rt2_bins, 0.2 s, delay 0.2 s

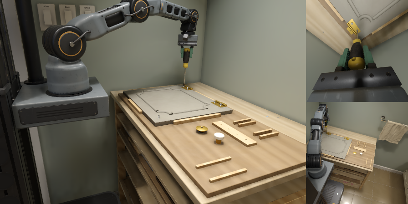R 653 207 206, -1 -1 -100, -90 43 1, 33. Base. Camera 50 -822 362, 35 87 -33, 93 -37 1

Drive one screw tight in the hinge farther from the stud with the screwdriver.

0 127 129 128 130 128 209 252 128 128 128
